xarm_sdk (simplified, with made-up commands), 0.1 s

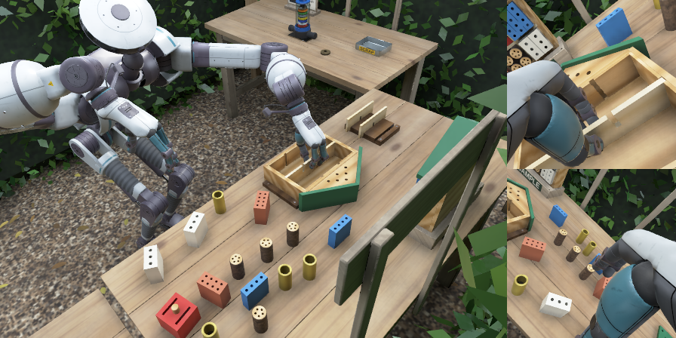R 585 -372 307, 0 0 -100, 100 0 0, 119, tips 21 -14 152, 30 130 154, 6 130 155. L 865 34 62, 5 -1 -100, -93 37 -5, 10, tips 22 -42 153, 30 -73 154, 6 -72 155. Camera 1230 -882 940, -40 62 -68, 87 49 -7
right.set_servo_cartesian([585.5, -372.1, 307.3, 180.0, 0.0, 90.0])
right.set_gripper_position(850)
right.move_thumb(21.3, -13.5, 151.9)
right.move_index(30.0, 129.6, 153.6)
right.move_middle(5.7, 130.2, 154.5)
left.set_servo_cartesian([865.5, 34.4, 61.9, -177.3, 0.6, -111.6])
left.set_gripper_position(72)
left.move_thumb(21.9, -42.3, 153.1)
left.move_index(29.7, -73.5, 154.4)
left.move_middle(5.8, -72.3, 154.8)

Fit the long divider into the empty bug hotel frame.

right.set_servo_cartesian([585.4, -372.2, 307.4, 180.0, 0.0, 90.0])
left.set_servo_cartesian([866.1, 35.2, 84.6, -177.3, 0.6, -111.6])
left.set_gripper_position(105)
left.move_thumb(22.0, -39.1, 153.1)
left.move_index(29.7, -75.7, 154.4)
left.move_middle(5.8, -76.0, 154.9)
